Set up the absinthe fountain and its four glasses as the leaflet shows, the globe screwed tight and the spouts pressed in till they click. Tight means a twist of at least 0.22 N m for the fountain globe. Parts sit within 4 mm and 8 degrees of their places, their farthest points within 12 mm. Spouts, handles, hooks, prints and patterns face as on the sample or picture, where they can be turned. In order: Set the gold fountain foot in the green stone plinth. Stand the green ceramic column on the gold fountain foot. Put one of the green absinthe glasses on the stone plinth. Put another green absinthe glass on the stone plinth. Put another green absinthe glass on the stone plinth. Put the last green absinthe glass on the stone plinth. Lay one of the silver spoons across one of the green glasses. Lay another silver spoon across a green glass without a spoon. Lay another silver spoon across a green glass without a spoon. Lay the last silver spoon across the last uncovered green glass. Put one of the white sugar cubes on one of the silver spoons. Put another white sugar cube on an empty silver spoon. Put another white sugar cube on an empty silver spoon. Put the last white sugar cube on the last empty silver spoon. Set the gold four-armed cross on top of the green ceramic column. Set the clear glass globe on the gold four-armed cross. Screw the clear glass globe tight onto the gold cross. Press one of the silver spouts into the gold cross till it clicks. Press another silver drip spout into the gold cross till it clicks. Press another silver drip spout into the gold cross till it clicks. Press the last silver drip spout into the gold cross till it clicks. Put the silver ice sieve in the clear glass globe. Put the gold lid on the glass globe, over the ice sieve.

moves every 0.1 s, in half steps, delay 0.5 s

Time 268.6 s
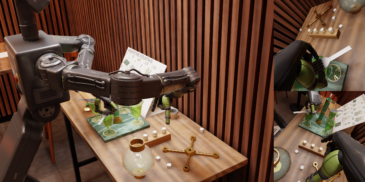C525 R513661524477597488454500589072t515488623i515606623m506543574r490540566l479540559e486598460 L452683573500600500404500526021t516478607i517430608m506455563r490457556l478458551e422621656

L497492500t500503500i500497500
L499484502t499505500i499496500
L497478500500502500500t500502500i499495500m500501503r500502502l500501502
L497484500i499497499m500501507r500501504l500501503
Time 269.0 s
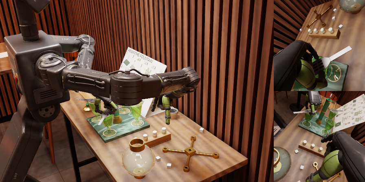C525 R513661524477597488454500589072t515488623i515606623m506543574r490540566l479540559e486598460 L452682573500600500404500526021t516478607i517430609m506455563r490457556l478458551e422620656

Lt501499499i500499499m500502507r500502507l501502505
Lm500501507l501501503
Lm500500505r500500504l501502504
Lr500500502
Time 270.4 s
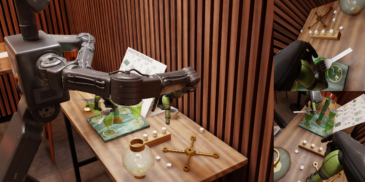C525 R513661524477597488454500589072t515488623i515606623m506543574r490540566l479540559e486598460 L452679573500600500404500527025t517481606i516425608m506456574r490460566l478461559e422618656

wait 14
R497516500t500513502i500488502 L505476507500496500500t499502500i500498500
R499540502t500518502i500481502 L514452514500492500500e505464504
R499564502t500516501 L530432527500484500500e501446514
R499580502t500511500i500487500 L540420543500478500500e493436518
R497594500t500511500i500488500 L543414561500472500500
R499602502t500514500i500488500 L539414576500466500500
R499598502t500508500i500494500e518534535 L527424590500462500500
R499588502t502527494i503476494m500500497r500500498l500500499e513536531 L517434599500460500500
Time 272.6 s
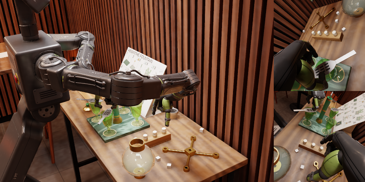C525 R513669524477597488454500589048t515503625i515589625m506543574r490540566l479540559e487600461 L456670576500600500402500521028t516483606i516424608m506456574r490460566l478461559e422612657

R499568502t500502500i500497500m501500500r501500500l500500501e510534526 L503452611501458498500
R497550500t500501500i500497500r500500501e506526521 L489470618501454498500
R497522500t499491502i498510502m500500502r500500501e502514510 L475484619500452500500
Re500506503 L466500617502452501500
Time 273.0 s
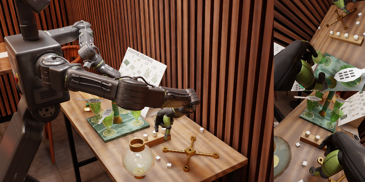C525 R513688524476596488454500589030t515515625i515577625m506543574r490540566l479540559e491608467 L464655589500600500400500501028t516483606i516423608m506456574r490460566l478461559e416599665

L459514614502450501500
Rt500499500 L453524611502448501500e424510523
L448532608502448501500
L448536605501448498500
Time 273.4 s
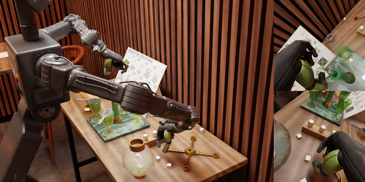C525 R513702524476596488454500589018t515523624i516569625m507543574r490540566l478539560e492613471 L464646613501600500405500468028t516483606i516423608m506456574r490460566l478461559e399595674

L445542602500446500500
L443546601502446501500
L444548597502448501500e443512503
L444550597502448501500
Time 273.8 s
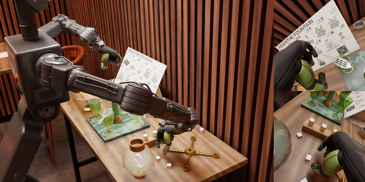C525 R513702524477597488454500589023t515521624i515573625m506543574r490540566l478539560e492613471 L454650640500600500427500432028t516483606i516423608m506456574r490460566l478461559e382598679

L444552594502448501500
L442556592500450500500
L444558594501452498500
L445558592503454500500
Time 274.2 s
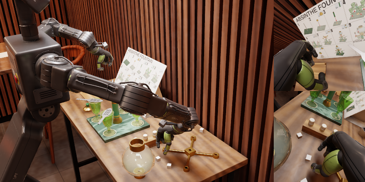C525 R513702524477597488454500589023t515520624i515573625m506543574r490540566l478539560e492613471 L444659660500600500455500411028t516483606i516423608m506456574r490460566l478461559e367602681

L447560591502456501500e487510497
L448562589500458500500e496504499
L449564590500460500500e498512499
L452562590503464500500e508520499
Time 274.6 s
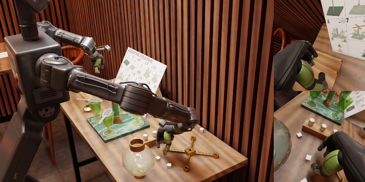C525 R513702524477597488454500589023t515520624i515573625m506543574r490540566l478539560e492613471 L430673683500600499496499400028t516483606i516423608m506456574r490460566l478461559e358606680

L456562585503468500500e516518500
L462560578500474500500
L473552561500482500500
L483538543503488500500
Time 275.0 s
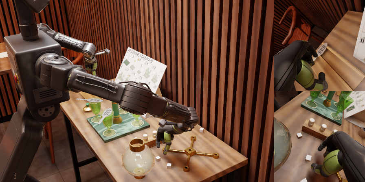C525 R513702524477597488454500589023t515520624i515573625m506543574r490540566l478539560e492613471 L419687703500600499528499404028t516483606i516423608m506456574r490460566l478461559e356608679

L492518519503492500500
hold
L501496498500500500500
hold
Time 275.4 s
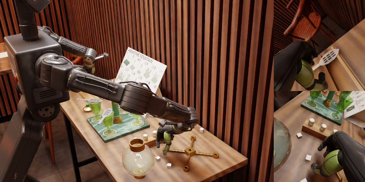C525 R513702524477597488454500589023t515520624i515573625m506543574r490540566l478539560e492613471 L412699718500600499545499411028t516483606i516423608m506456574r490460566l478461559e359612679

hold
L498498499
hold
hold
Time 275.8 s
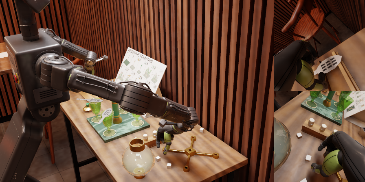C525 R513702524477597488454500589023t515520624i515573625m506543574r490540566l478539560e492613471 L410703723500600500549500413028t516483606i516423608m506456574r490460566l478461559e361614679

L498498496
hold
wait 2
L486508491500498500500
L477518487
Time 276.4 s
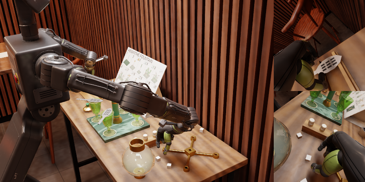C525 R513702524477597488454500589023t515520624i515573625m506543574r490540566l478539560e492613471 L410703722500600500549500413028t516483606i516423608m506456574r490460566l478461559e361614679

L479526488500498500500
L487528494
L494524498
L497516497
L500506497
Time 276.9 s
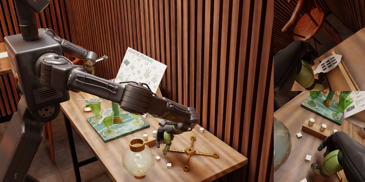C525 R513702524477597488454500589023t515520624i515573625m506543574r490540566l478539560e492613471 L408705721500600500550500413028t516483606i516423608m506456574r490460566l478461559e360614679

hold
hold
L506500502
L512496507
